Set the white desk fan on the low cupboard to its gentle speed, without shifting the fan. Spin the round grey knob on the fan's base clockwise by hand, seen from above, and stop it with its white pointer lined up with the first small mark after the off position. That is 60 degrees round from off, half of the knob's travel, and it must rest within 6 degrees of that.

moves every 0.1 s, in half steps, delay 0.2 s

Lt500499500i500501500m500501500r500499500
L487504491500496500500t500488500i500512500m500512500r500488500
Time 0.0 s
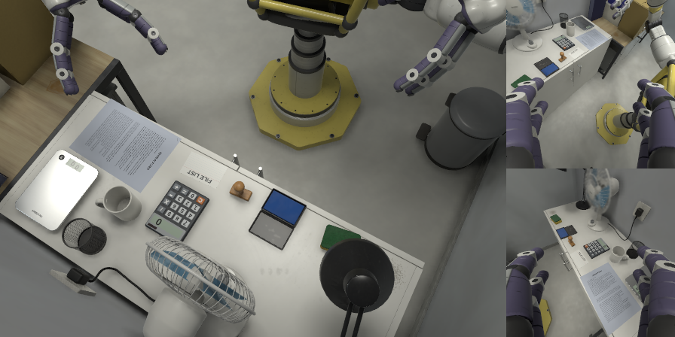C568 R406697396536561430413497452202t529383735i529616735m471616735r471384735e332734520 L570690400425567498482482597202t529617735i529383734m471383734r471617734e703729410

L469512477498488499500i500512500m500512500r500488500
L447524462498482499500t500490500i500511500m500511500r500489500
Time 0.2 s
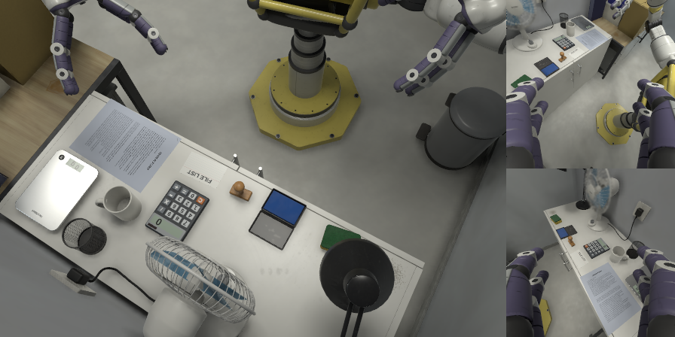C568 R406697396536561430413497452202t529383735i529616735m471616735r471384735e332734520 L569691400425567497481482597201t529613735i529387735m471387735r471613735e702729410

L429530450498476499500t500494500i500511500m500511500r500489500
L423536439497472497500t500495500i500511500m500511500r500489500
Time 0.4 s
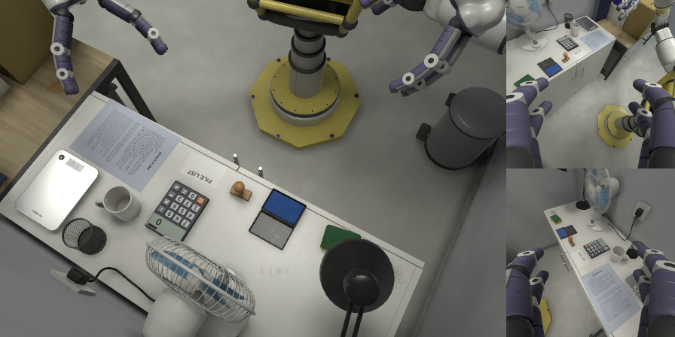C568 R406697396536562430413497452202t529383735i529616735m471616735r471384735e332734520 L564693396426567492475483595183t529605735i529396735m471396735r471604735e700728408

L420536438495470497500t500494500i500511500m500511500r500489500e463482475
L421536440494470500500t500493500i500511500m500511500r500489500e461480477
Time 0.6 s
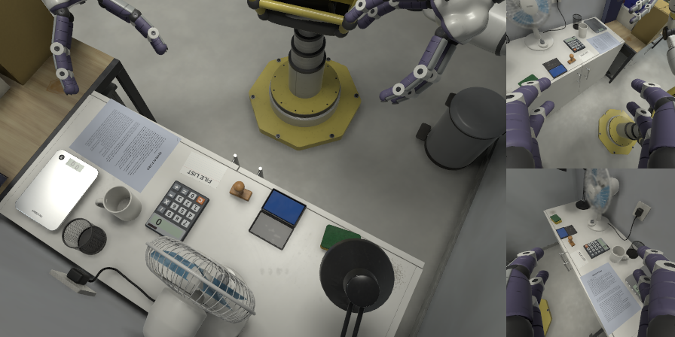C568 R406697396536562430413497452202t529383735i529616735m471616735r471384735e332734520 L556697389429569485465484592172t529601735i529403735m471403735r471597735e695726404

L423534439494472500500t500492500i500511500m500511500r500489500e456482474
L422538437494472500500t500492500i500511500m500511500r500489500
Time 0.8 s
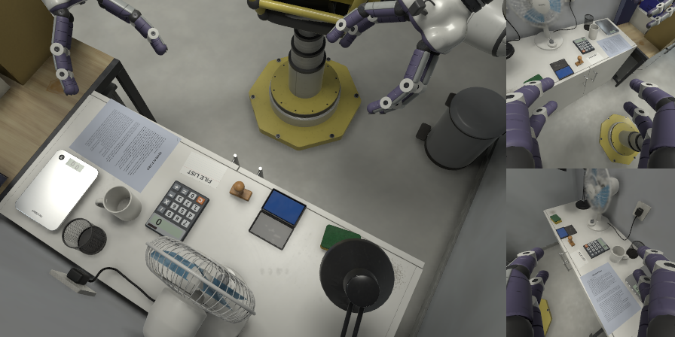C568 R406697396536562430413497452202t529383735i529616735m471616735r471384735e332734520 L548701382432569477455486588162t529597735i529409735m471409735r471591735e691724402

L422538437496472499500t500492500i500511500m500511500r500489500
L424536439496472499500t500491500i500512500m500512500r500488500
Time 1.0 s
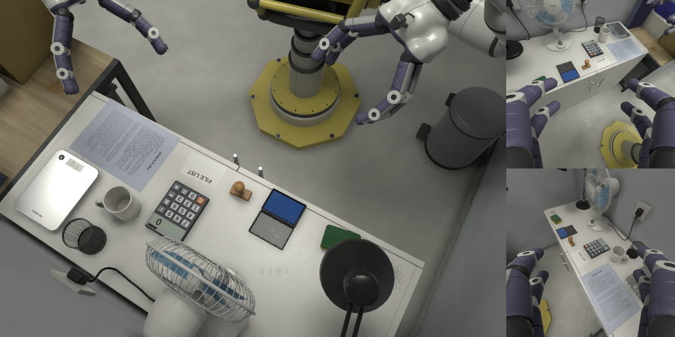C568 R406698396536562430413497452202t529383735i529616735m471616735r471384735e332734520 L538706373436570468444487582146t529590735i529418735m471418735r471582735e685722398

L424538437494472500500t500491500i500512500m500512500r500488500
L422540435493470498500t500491500i500512500m500512500r500488500
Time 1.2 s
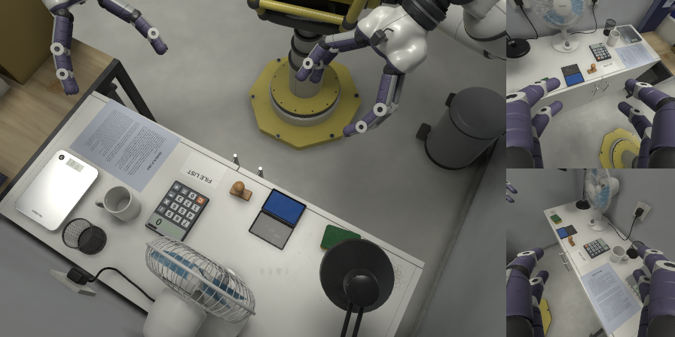C568 R406697396536562430413497452202t529383735i529616735m471616735r471384735e332734520 L530709366441571461436488576133t529584735i529425735m471425735r471575735e677720394

L422542435495470497500t500491500i500512500m500512500r500488500e423478472
L422540437496472499500t500490500i500512500m500512500r500488500e422476477
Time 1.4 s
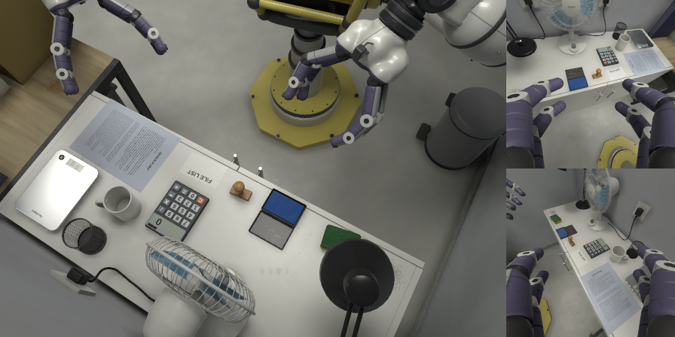C568 R406697396536562430413497452202t529383735i529616735m471616735r471384735e332734520 L524713361445571456430490571124t529580735i529431735m471431735r471569735e669718391

L426538436494472500500t500490500i500512500m500512500r500488500
L425540434493472498500t500490500i500505500m500505500r500495500
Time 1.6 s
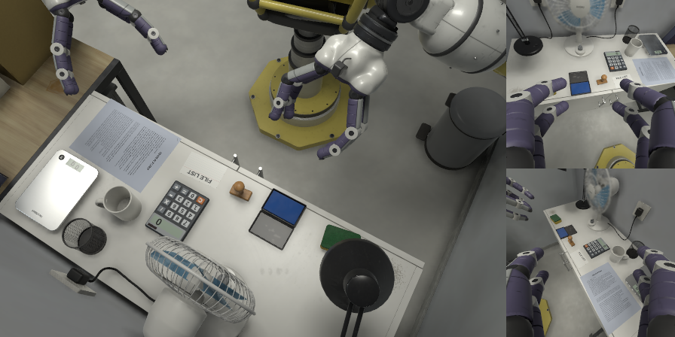C568 R406697396536562430413497452202t529383735i529616735m471616735r471384735e332734520 L516717354451572450423491563110t529574735i529438735m471438735r471562735e660715388

L423542433495470497500t500489500i500505500m500505500r500495500
L423542435495472497500t500488500i500503500m500503500r500497500
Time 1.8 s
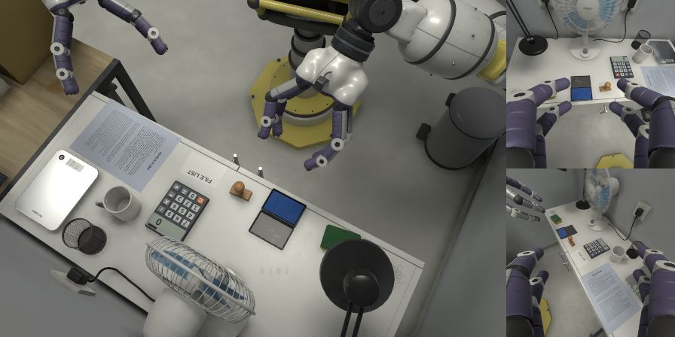C568 R406697396536562430413497452202t529383735i529616735m471616735r471384735e332734520 L509721346457572445417493555098t529567735i529444735m471444735r471556735e650713386

L423542435496472499500t500500499i500501500m500501500r500499500
L423544435496470499500t500495499i500510498m500510498r500490498
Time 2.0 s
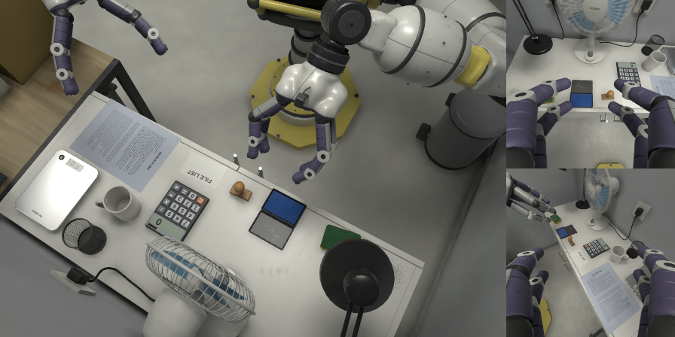C568 R406697396536562430413497452202t529383735i529616735m471616735r471384735e332734520 L501726339464572441412494546089t529560735i529445735m471445735r471555735e639712384

L423544433495470497500t500495500i500501500m500501500r500499500
L423542435495472497500t500492500i500507499m500507499r500493499
